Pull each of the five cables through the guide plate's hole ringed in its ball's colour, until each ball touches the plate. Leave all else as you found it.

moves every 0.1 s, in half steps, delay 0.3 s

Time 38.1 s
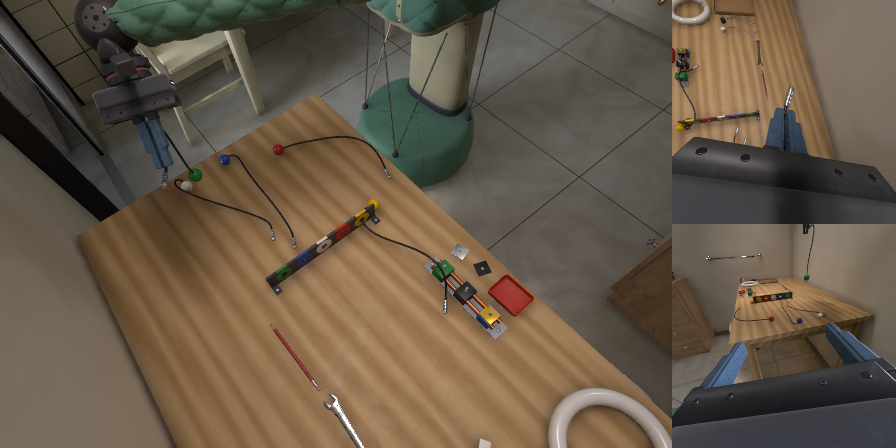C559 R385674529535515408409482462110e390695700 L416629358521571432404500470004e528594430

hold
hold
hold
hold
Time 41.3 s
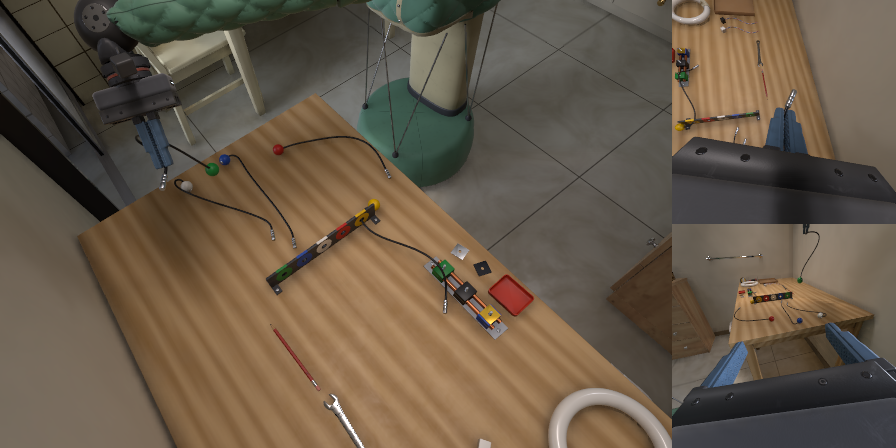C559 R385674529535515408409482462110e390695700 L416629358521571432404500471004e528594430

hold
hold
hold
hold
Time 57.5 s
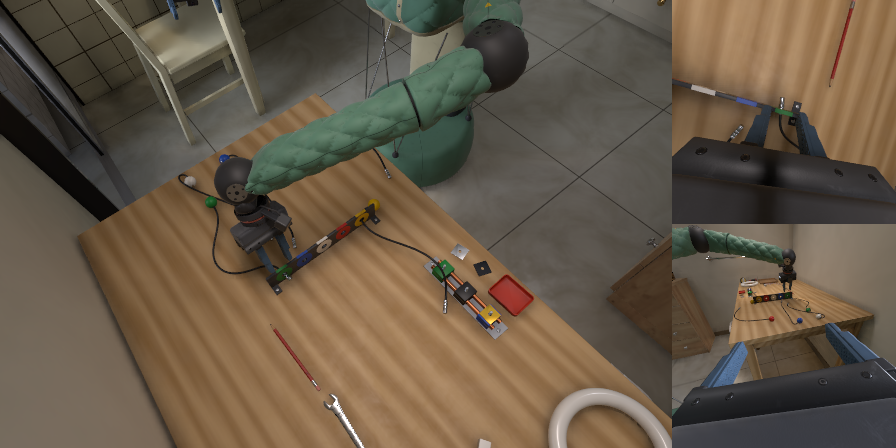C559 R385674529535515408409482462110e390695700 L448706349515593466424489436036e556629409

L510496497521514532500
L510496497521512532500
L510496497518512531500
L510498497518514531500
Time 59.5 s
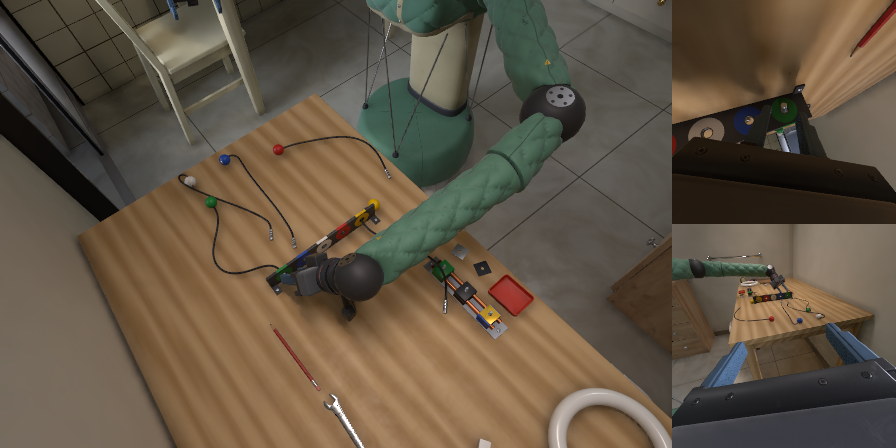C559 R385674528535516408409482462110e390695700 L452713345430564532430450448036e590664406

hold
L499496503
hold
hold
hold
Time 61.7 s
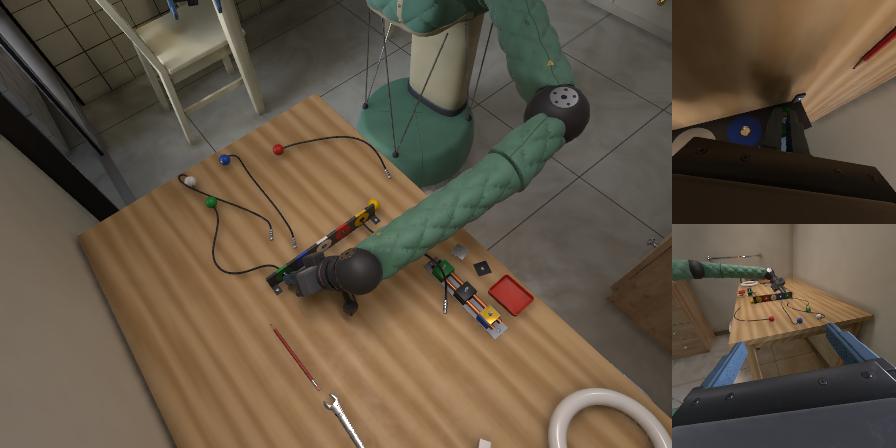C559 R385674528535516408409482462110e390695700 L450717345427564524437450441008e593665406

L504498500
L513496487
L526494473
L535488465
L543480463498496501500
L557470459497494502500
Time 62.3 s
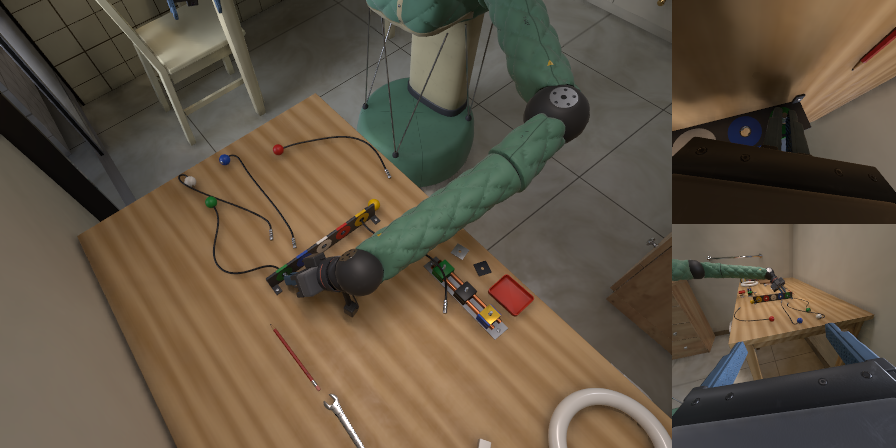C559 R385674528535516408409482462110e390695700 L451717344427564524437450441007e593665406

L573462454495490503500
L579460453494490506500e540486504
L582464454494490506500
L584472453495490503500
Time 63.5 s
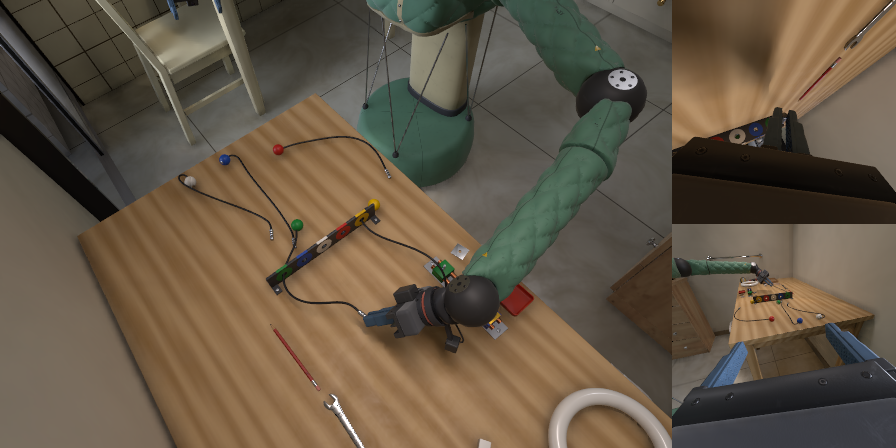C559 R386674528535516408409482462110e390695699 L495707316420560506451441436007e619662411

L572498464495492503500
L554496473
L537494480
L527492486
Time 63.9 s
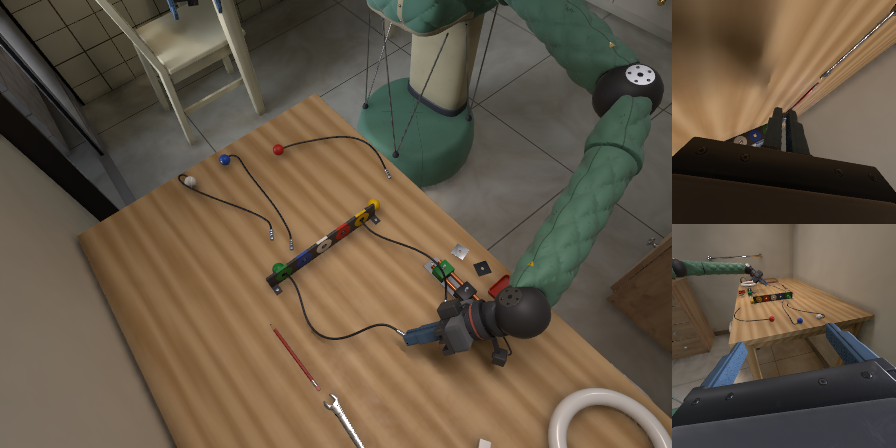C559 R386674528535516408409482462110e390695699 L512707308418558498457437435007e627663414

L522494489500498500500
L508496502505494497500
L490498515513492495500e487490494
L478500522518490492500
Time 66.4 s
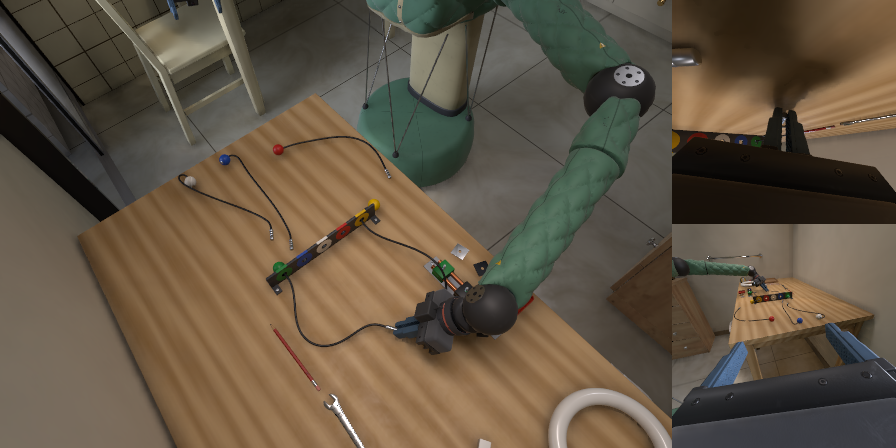C559 R385674528535516408409482462110e390696699 L508720315431573506470480407007e622661412

hold
L501494502
hold
L499494503500500500533
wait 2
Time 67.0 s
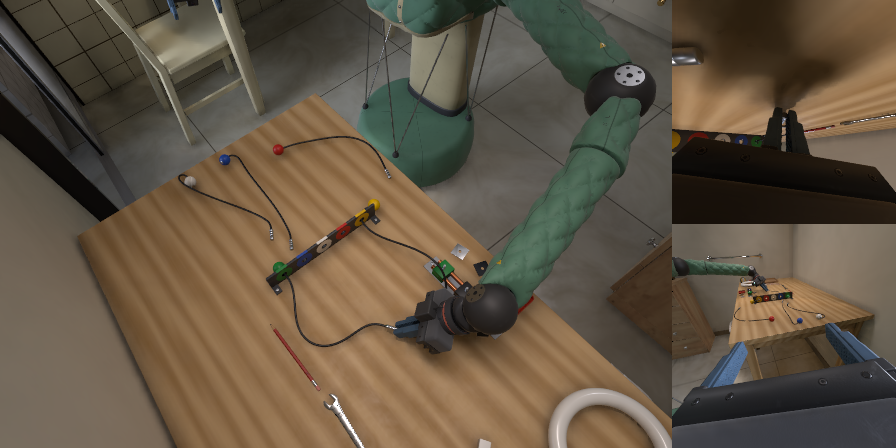C559 R385674528535516408409482462110e390696699 L508720315431573506470480407007e622661412

hold
L501496502
hold
hold
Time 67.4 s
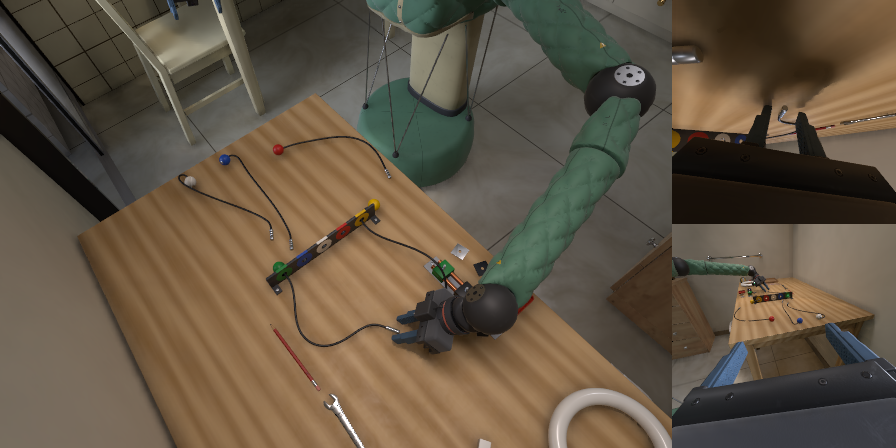C559 R385674528535516408409482462110e390696699 L508719315431573506470480407040e622661412

hold
L502490503500500500482
L509468504497500499500
L518446503496504498500
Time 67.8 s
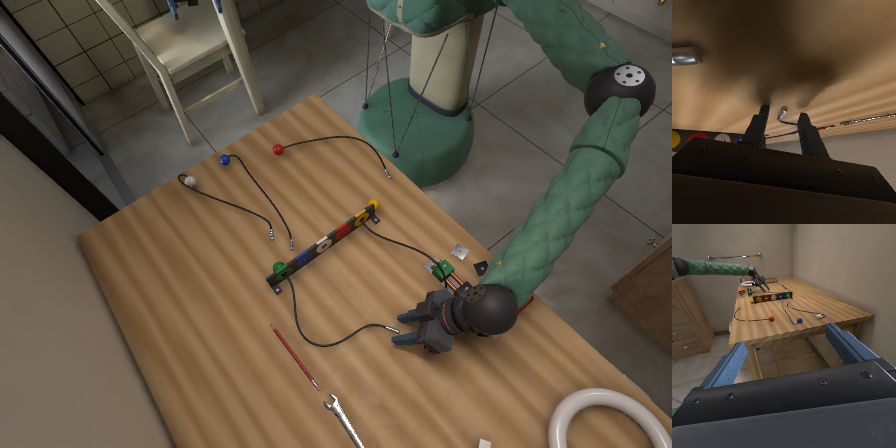C559 R385674528535516408409482462110e390696699 L508719315431573506470480407040e622661412

L526444505491516493500
L528458509486526488500
L524476509484530484500
L522488510484530484500
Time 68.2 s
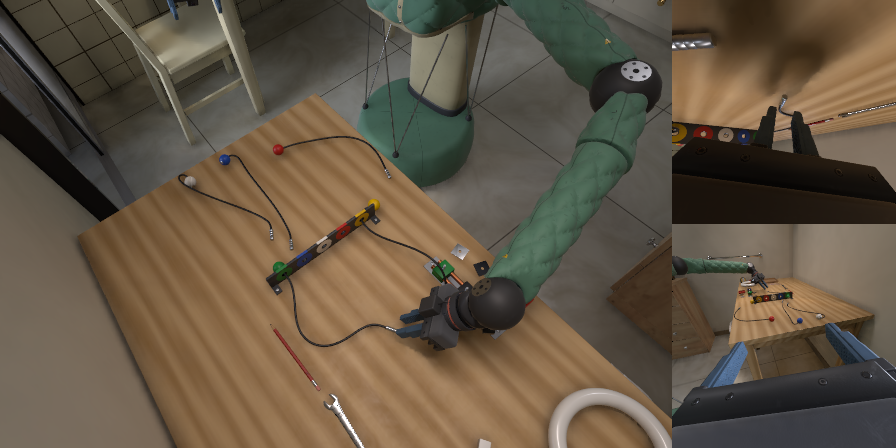C559 R386674528535516408409482462110e390696699 L510713315432574506468478408022e624659412

L521494508484530484500
L522494510482532485500
L521494511484532484500e480488493
L521494511484530484500
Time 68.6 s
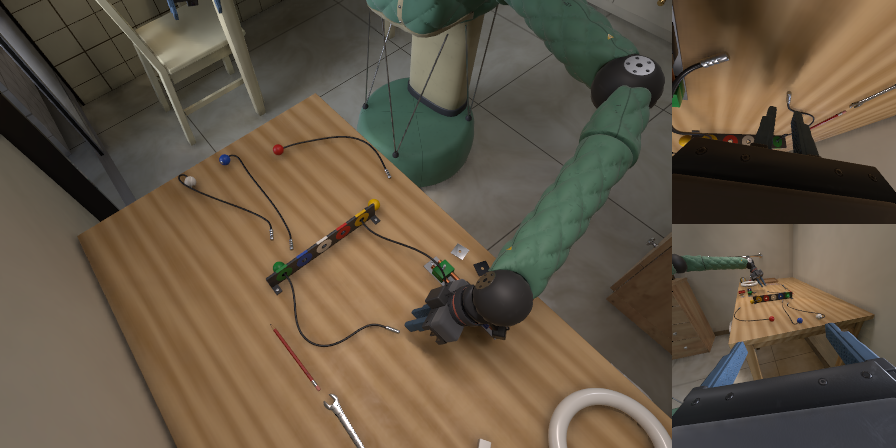C559 R385674528535516408409482462110e390696699 L516709317443581511447473420022e623656412

L520492509482530485500
L521494508482530485500
L520494509484532484500
L518494510484530484500
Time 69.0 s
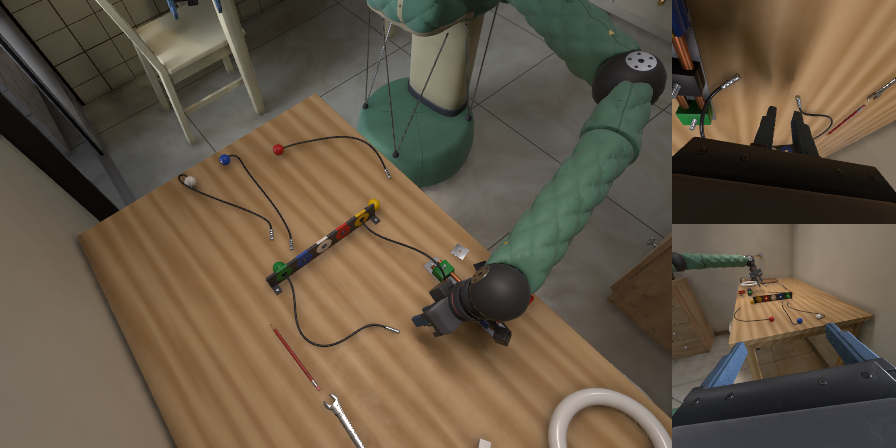C559 R385673528535516408409482462110e390695699 L519709318453587512429471435022e623654412

L521494511484530484500
L521494511484530484500
L521494511484532484500
L518492510482530485500
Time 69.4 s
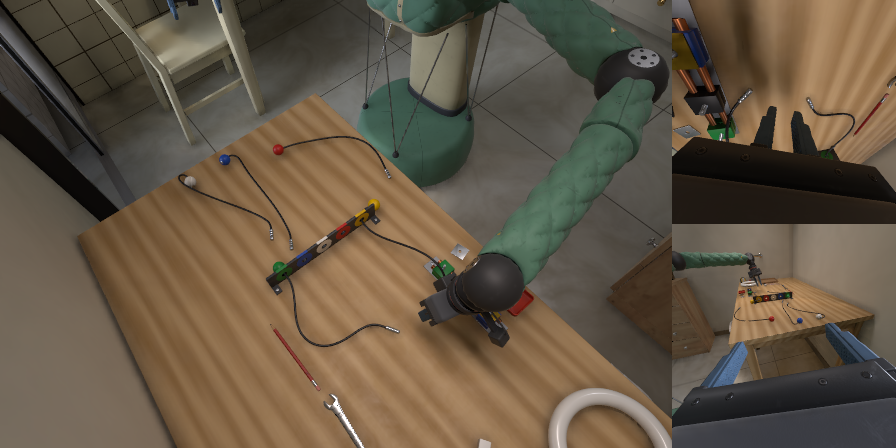C559 R385674528535516408409482462110e390695699 L523708320466593510414473457022e623652412

L519492512482530485500
L519494512484530484500
L519494512484530484500
L519496512482530485500
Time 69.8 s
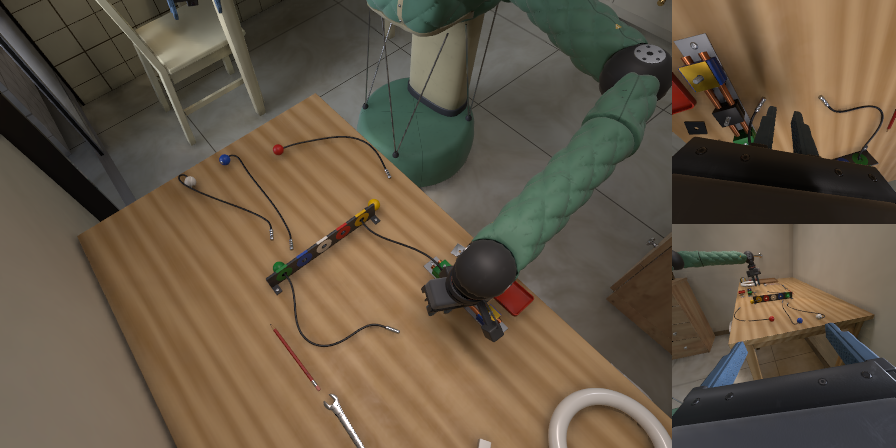C559 R385674528535516408409482462110e390695699 L528708322479598503403480484022e626651413

L519498512482530485500
L515502510485528486500e500494500
L509514507488522488500
L503522505490516492500
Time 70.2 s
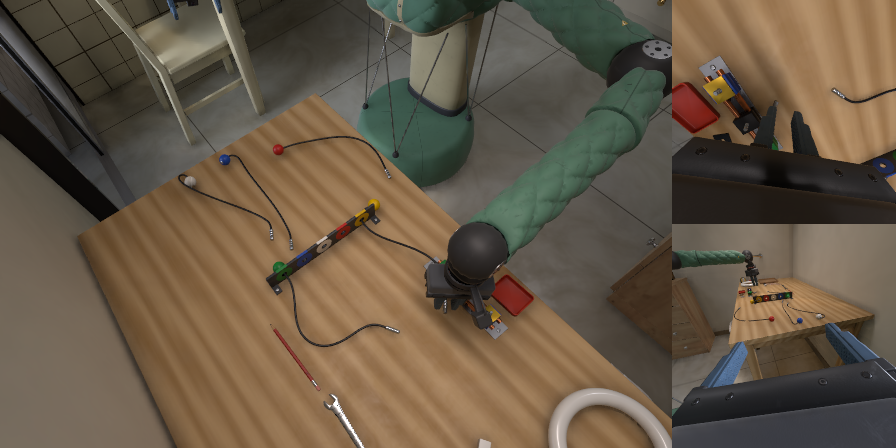C559 R385674528535516408409482462110e390695699 L532708323489599495401489505022e629650414

L502518503495510496500
hold
hold
hold
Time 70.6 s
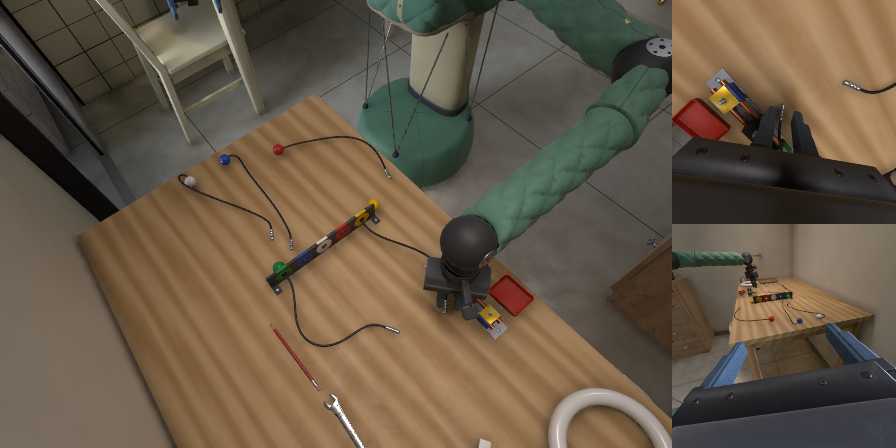C559 R385674528535516408409482462110e390695699 L534712325496599487403499523022e631650415

L500514507500498500500
L500532512499496498500
L502536511
L501526506
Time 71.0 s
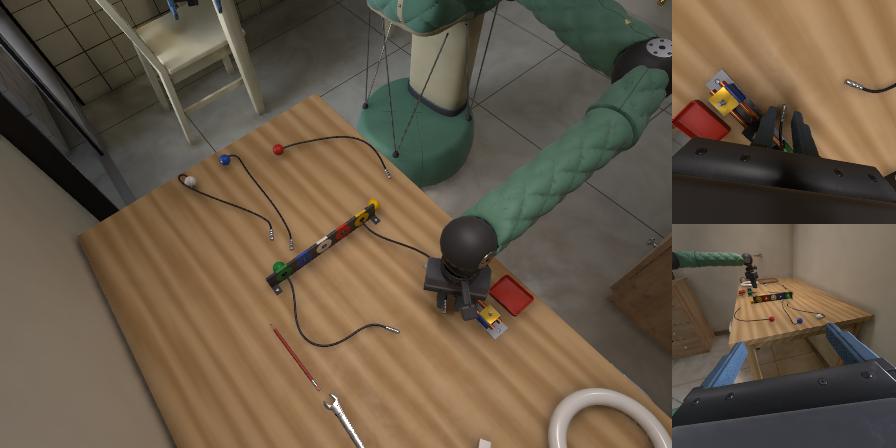C559 R386674528535516408409482462110e390695699 L534712325496599487403499523022e631650415

L500520504
L500518504
hold
hold
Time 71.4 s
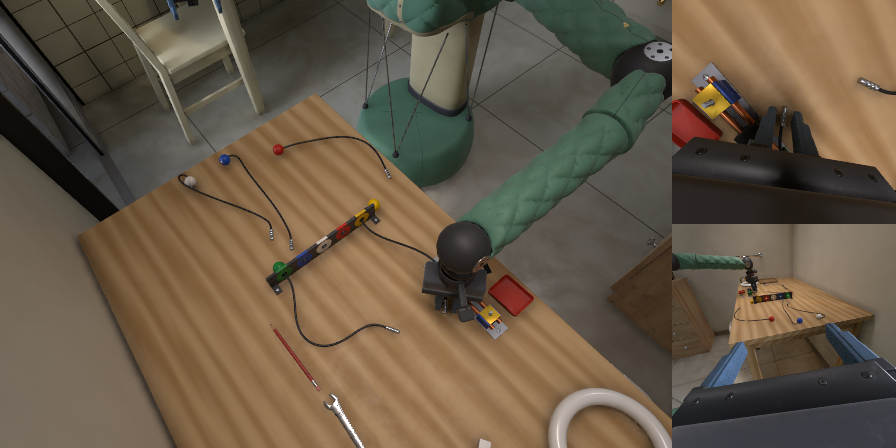C559 R385674528535516408409482462110e390695699 L534720326497599487402500522022e632652415

L501494502500500500478
L501496502
hold
L499496503
hold
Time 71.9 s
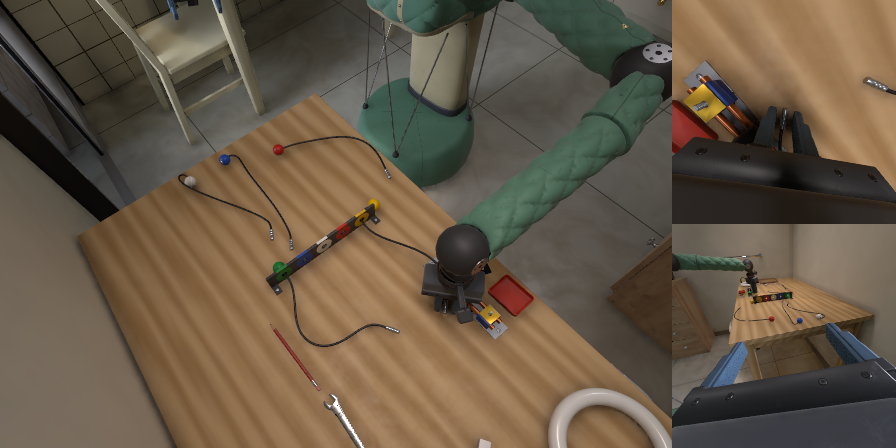C559 R385674528535516408409482462110e390695699 L534722326497599487402500522022e632653415

hold
hold
hold
L499490503498498501500
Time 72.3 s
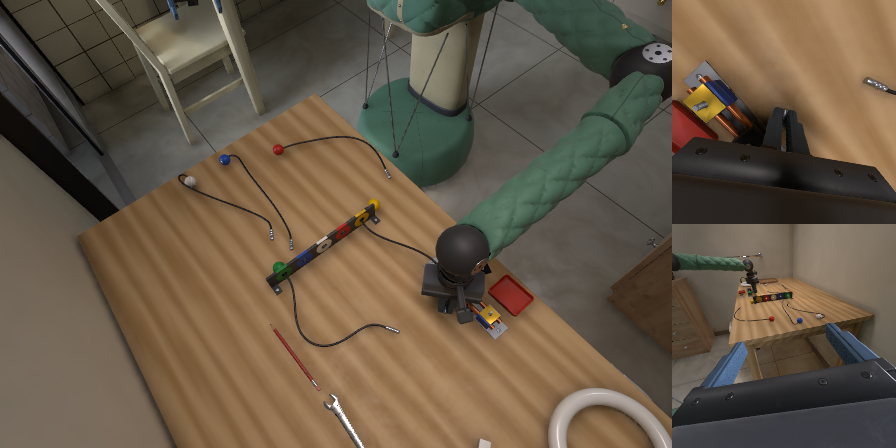C559 R385674528535516408409482462110e390695699 L534722326497599487402500522008e631653415

L500466504498496501500
L500438507498494501500
L499414510496490500500
L502406515496486500500e501478502
L521414532496480500500
L544432551496474500500
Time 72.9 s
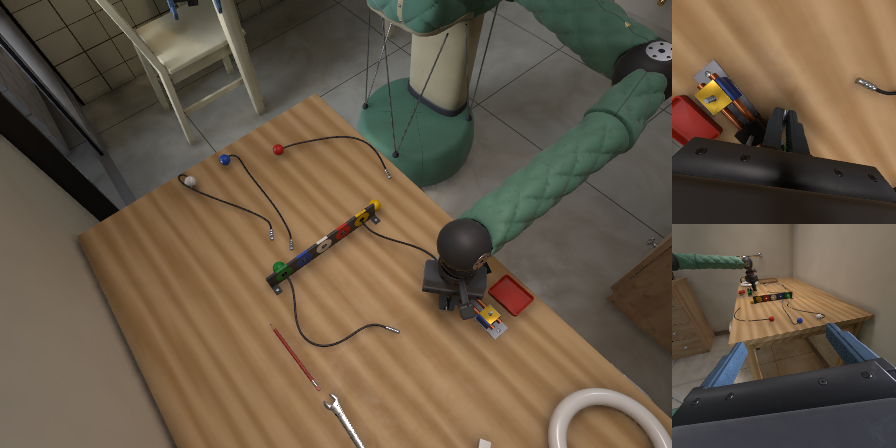C559 R385674528535516408409482462110e390695699 L534716327497599486402500519008e633652416

L563452563496468500500
L567466565497466499500
L564480560497468499500
L559488553499472498500
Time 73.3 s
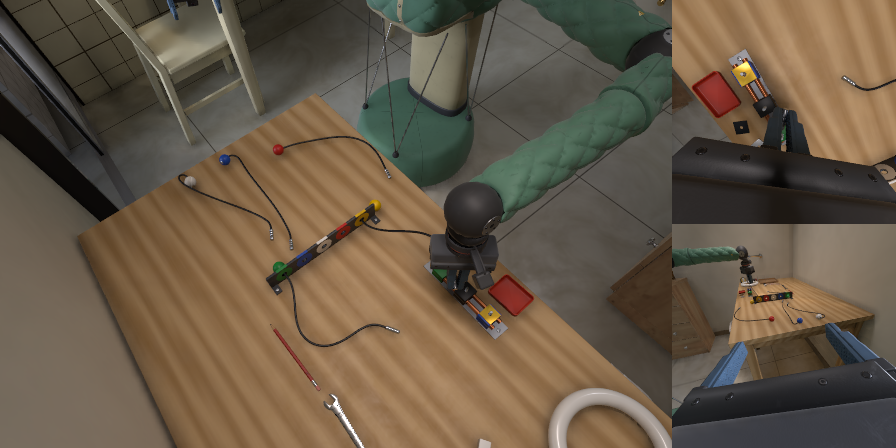C559 R385674528535516408409482462110e390696699 L537701331499598482400500508008e640649419

L556498543500474500500
L553504538500474500500
L552506537500474500500
L552504537502476499500
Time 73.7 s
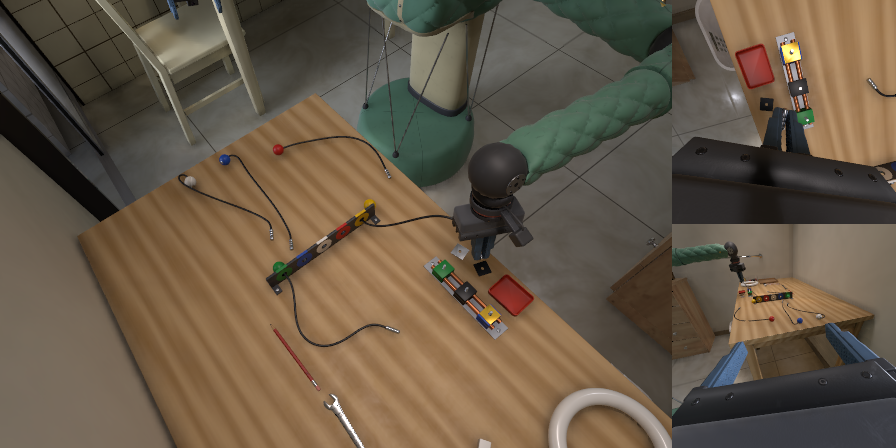C559 R386674528535516408409482462110e390696699 L551695345503598479402500482008e654651427

L551504535502476499500
L545504529500480500500
L539504526500484500500
L532502523500488500500
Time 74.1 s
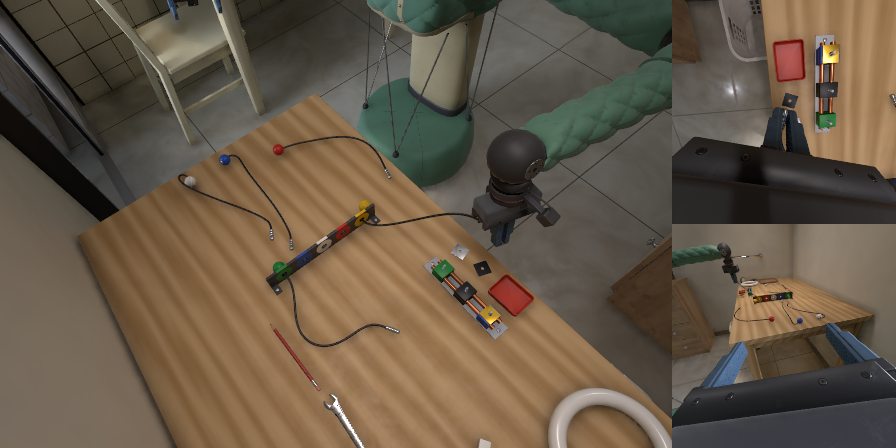C559 R385674528535516408409482462110e390696699 L561696351507598480406500466008e663653434

L528500520502490499500
L527500519502490499500
L527500519500490500500
L527500519500492500500
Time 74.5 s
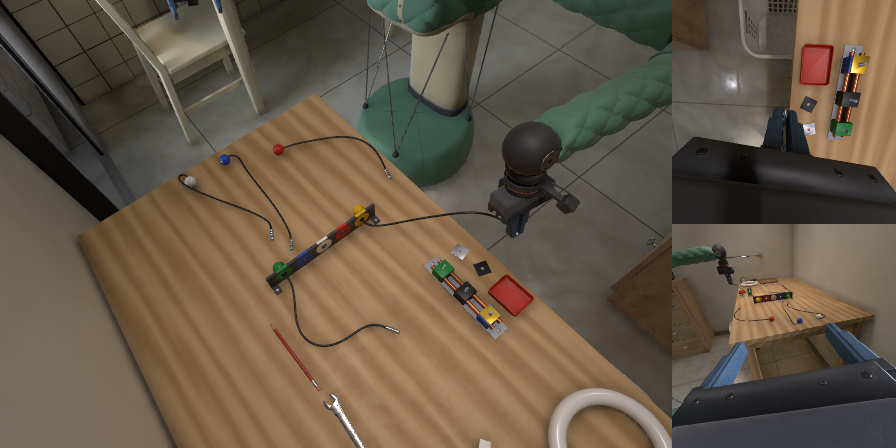C559 R385674528535516408409482462110e390696699 L570698357509598481412499453008e669654439

L516498511500496500500
L507498508499498498500
L493510516499494498500
L484524528500486500500
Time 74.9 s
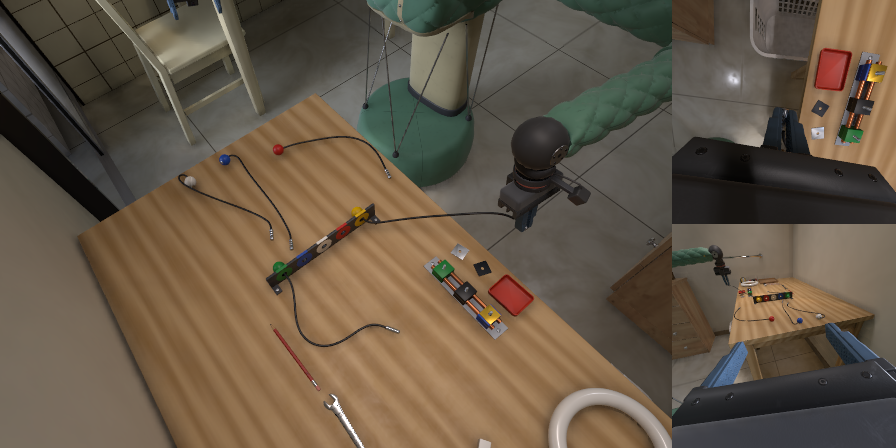C559 R385674528535516408409482462110e390696699 L575699361510598483415500447008e673655443

Re498504492 L476534538500482500500e488506488
L473536541500482500500
L472536540500484500500
L473540537500484500500
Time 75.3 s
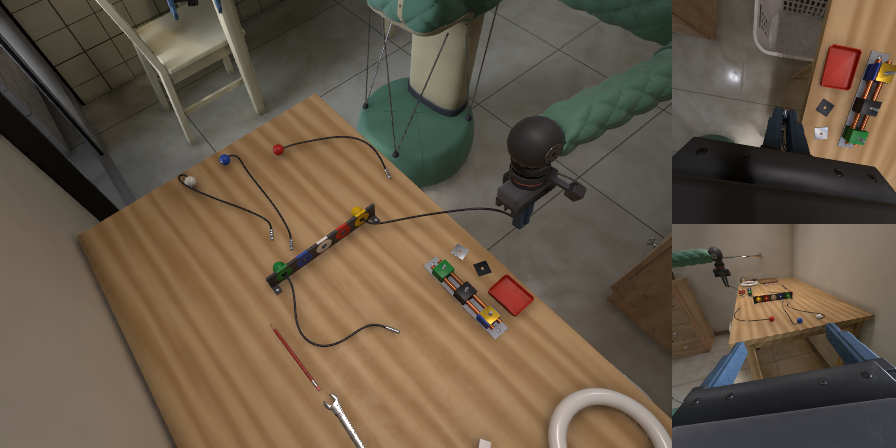C559 R385674528535516408409482462110e390696699 L574702365512598483419500442008e674655443

L479544531500488500500
L485546523500492500500
L490546515500494500500
L491546512500496500500
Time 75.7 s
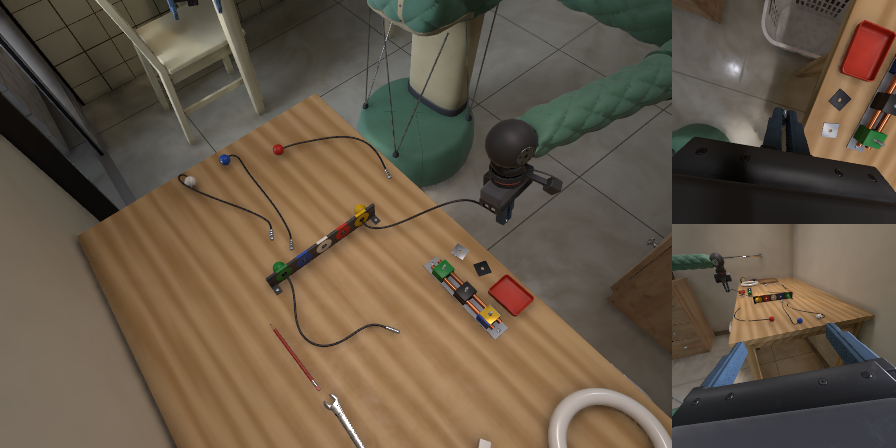C559 R386674528535516408409482462110e390696699 L570710371514598484426500433008e672656441

L492542510
L493536509500498500500
L497520507
hold
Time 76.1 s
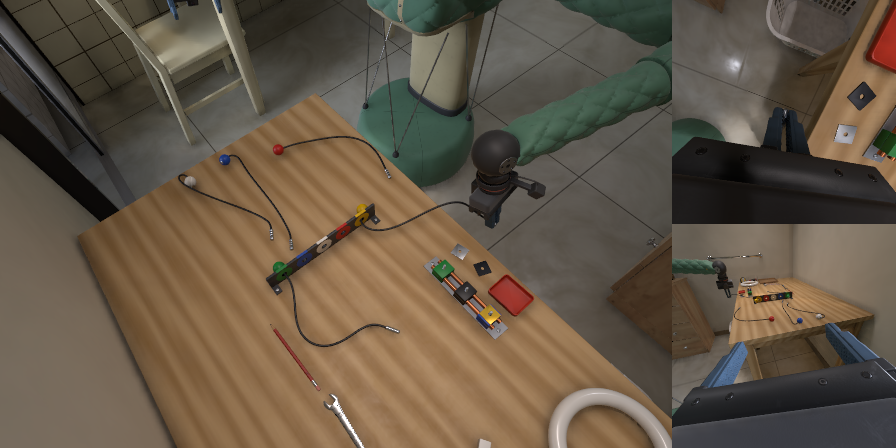C559 R385674528535516408409482462110e390696699 L566721376515598485430500428008e671656440

hold
hold
L498506513500496500500
L498518524500492500500
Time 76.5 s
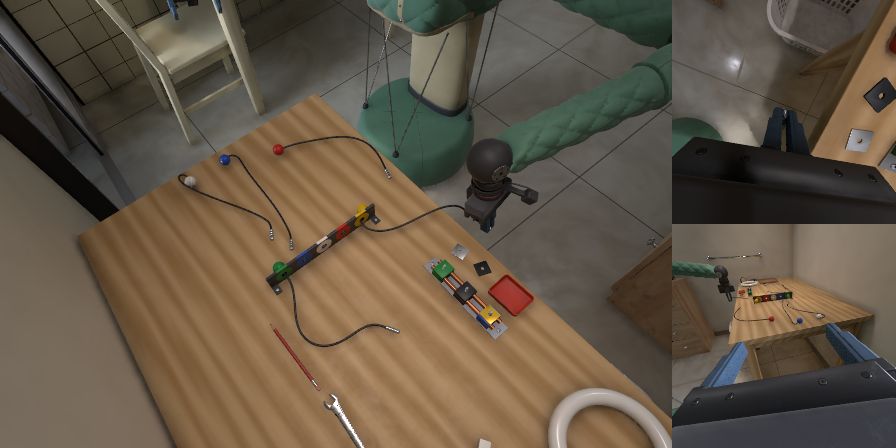C559 R385674528535516408409482462110e390696699 L565727377515598486431500428008e670656439

L498522529500490500500
L499518526500490500528
L499510517
hold
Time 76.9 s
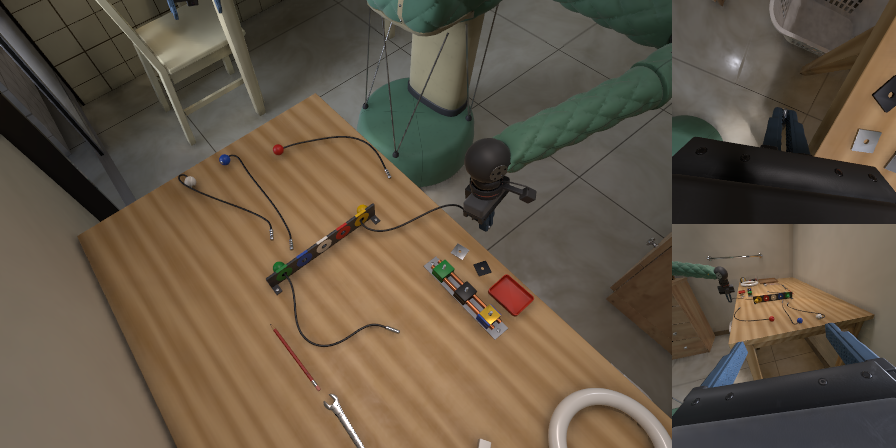C559 R385674528535516408409482462110e390696699 L565728378515598486432500426008e670656439

hold
hold
hold
hold
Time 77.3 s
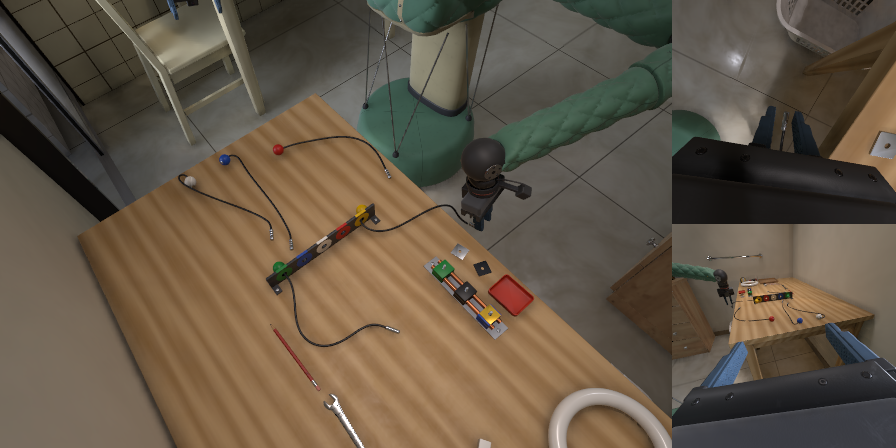C559 R385674528535516408409482462110e390696699 L565732382516598487436500423024e670656439

hold
L501492502
L501468502
L500440504500500500490
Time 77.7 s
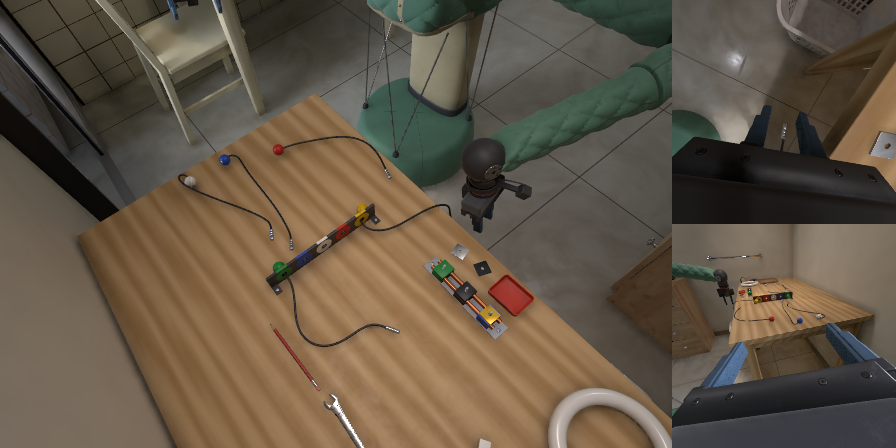C559 R385674528535516408409482462110e390696699 L565732382516598487436500423036e670656439

L499416505498502501500
L496402505497504499500
L489392509492510495500
L476398519489516493500
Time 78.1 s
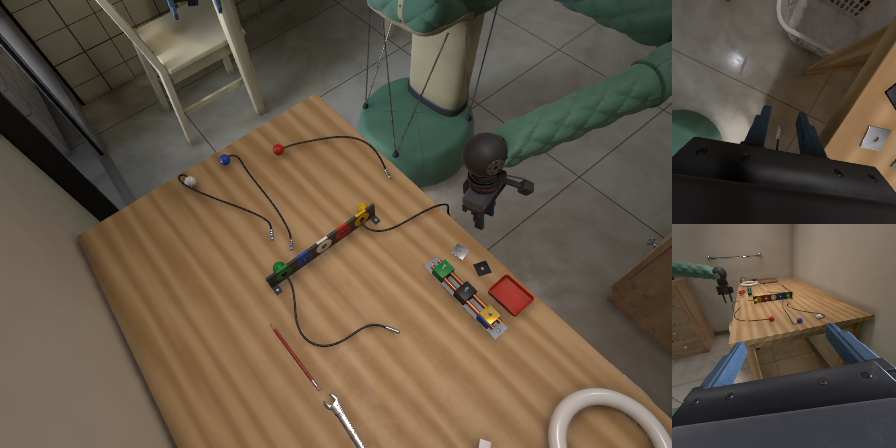C559 R385674528535516408409482462110e390696699 L565726382516598487436500423036e671655440

L454426536486520492500
L436456552485522490500
L424480564487522489500
L419492567487520489500
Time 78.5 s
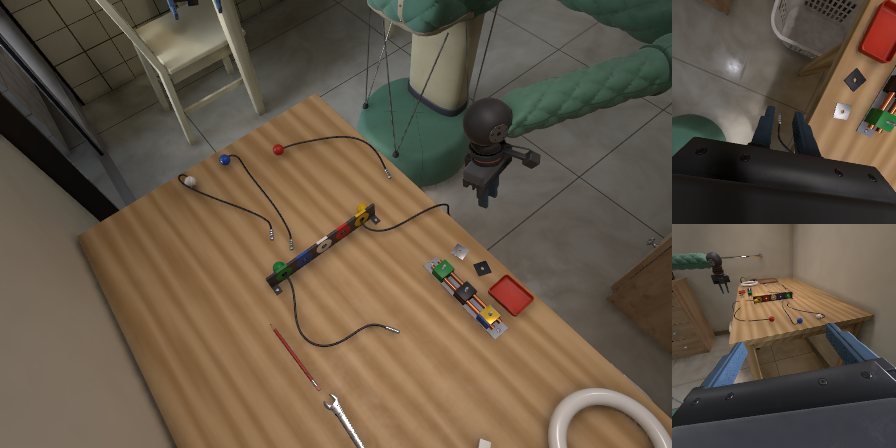C559 R386674528535516408409482462110e390696699 L563708383517597482432498426026e671654440

Re498504492 L419496567486520492500e429488447
L419496567486520492500e422484446
L416494571486522492500e413480444
L415496572486522492500
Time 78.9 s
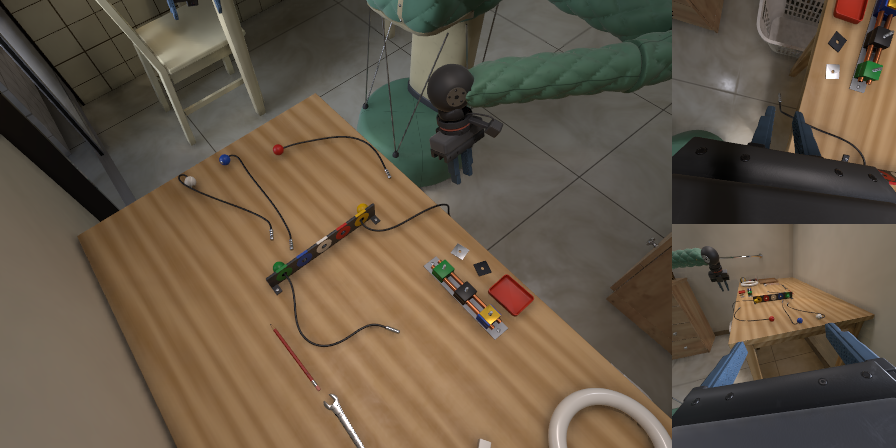C559 R385674528535516408409482462110e390696699 L547700396520593468421497439026e661653432

L420496566488520491500
L420496566488520491500
L420498569488520491500e380484450
L422500565487520494500e384484457
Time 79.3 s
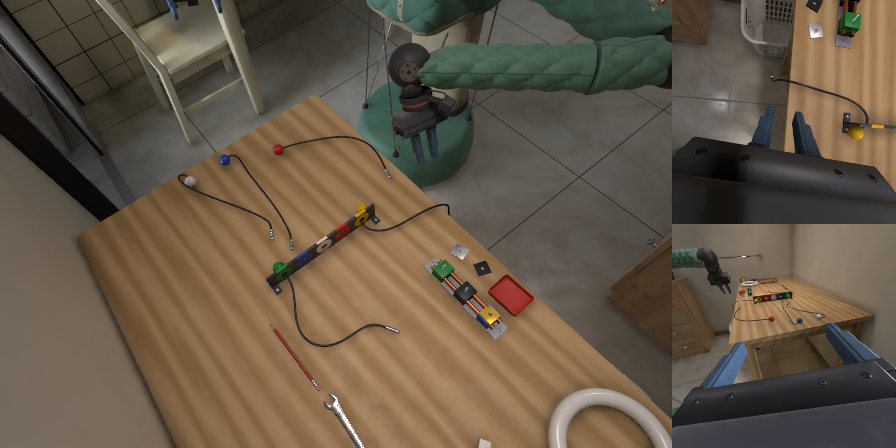C559 R385674528535516408409482462110e390695699 L530700410520588456412496453026e645650422

L433520556487520494500e389494466
L451544543489518493500e412510473
L477552523491514493500e444514484
L493546509493510497500
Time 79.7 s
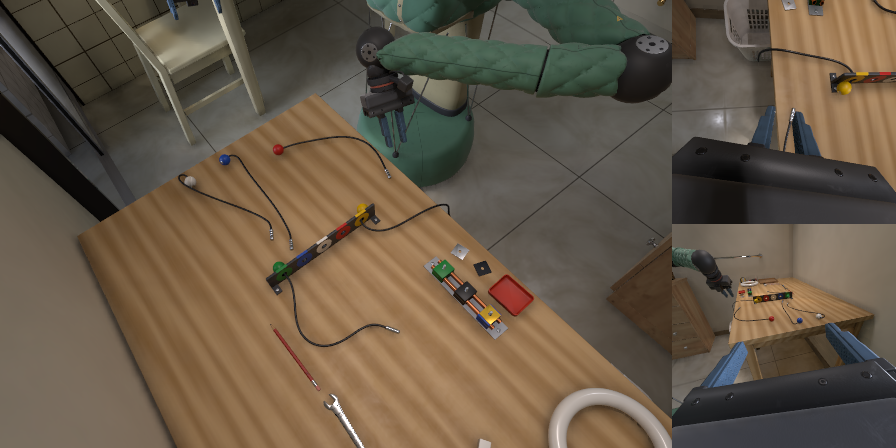C559 R385674528535516408409482462110e390696699 L515700422519582447407498464026e622647412

L501524502
L503508501500502500500
hold
L502498499
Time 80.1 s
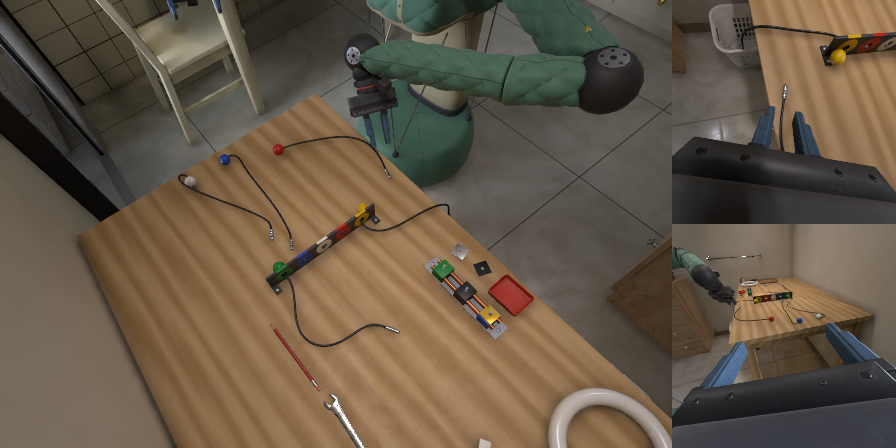C559 R385674529535515408409482462110e390695699 L506709429516577438403500476026e610649408

hold
hold
L503500498
hold
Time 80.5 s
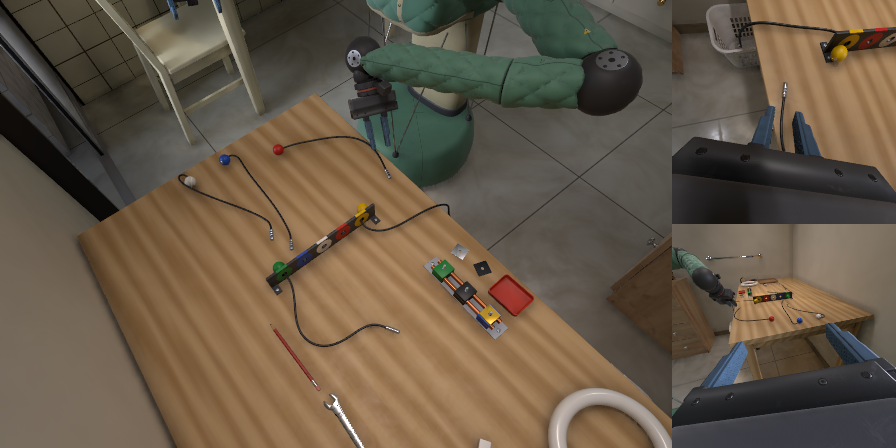C559 R385674529535515408409482462110e390695699 L506711429515577437403500477026e609649408

hold
hold
L505514488
L506530475
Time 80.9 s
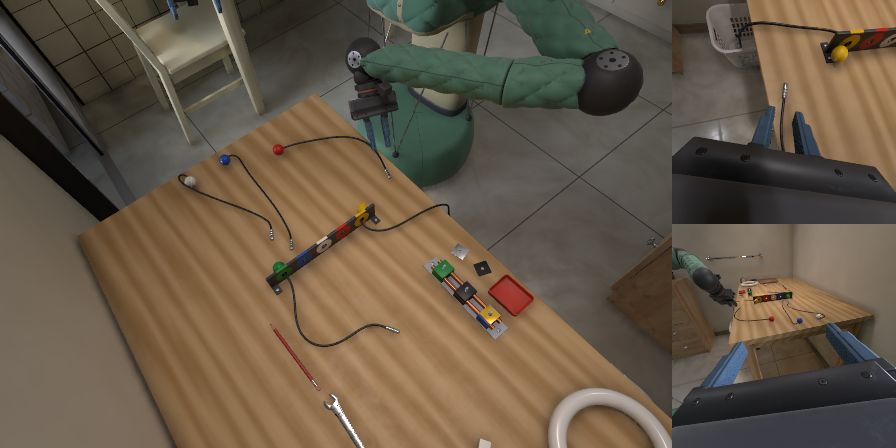C559 R385674529535515408409482462110e390695699 L506711429515577437403500477026e610649408

L506534475
L505524485
L505522492
L502520496
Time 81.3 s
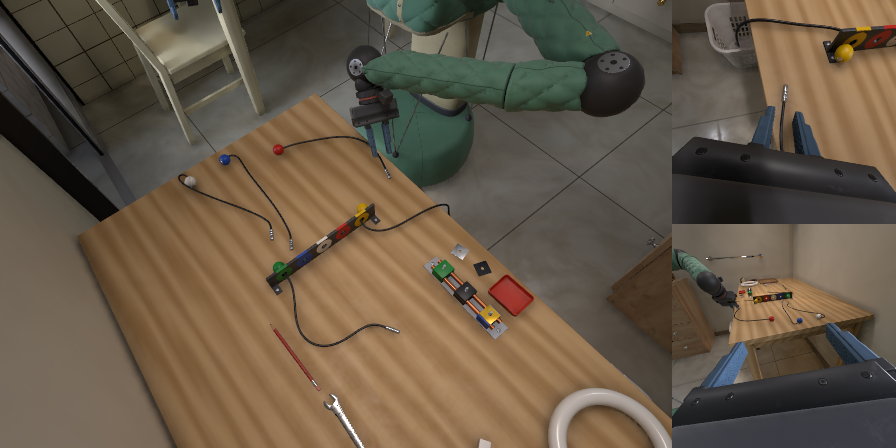C559 R385674529535515408409482462110e390695699 L507716426515577438403500477026e611651409

L502512499
hold
hold
L501498502500500500474
